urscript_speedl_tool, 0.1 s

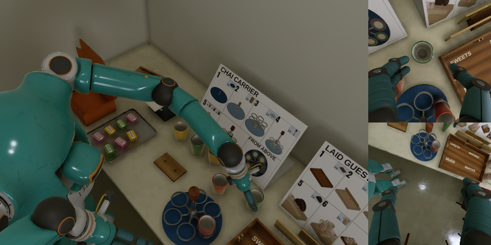R -136 785 317, 36 91 22, 85 -22 -48, 126, tips 0 -75 146, 12 74 147, -12 74 147. L 230 1034 563, 38 92 -4, 18 -12 -98, 81, tips 0 50 146, 12 -48 147, -12 -49 147. Base. Camera 1894, 1 76 65, 100 -1 0

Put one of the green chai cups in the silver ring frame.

speedl(in_tool([0.000, 0.000, 0.000, 0.00, 0.00, 0.00]), a=5) # right
rq_move(0) # right
set_thumb([0.000, 0.000, 0.000]) # right
set_index([0.000, 0.000, 0.000]) # right
set_middle([0.000, 0.000, 0.000]) # right
speedl(in_tool([0.025, -0.033, 0.054, 0.08, 0.08, 0.30]), a=5) # left
rq_move(90) # left
set_thumb([0.000, 0.000, 0.000]) # left
set_index([0.000, 0.000, 0.000]) # left
set_middle([0.000, 0.000, 0.000]) # left
set_base([0.000, 0.000, 0.00])
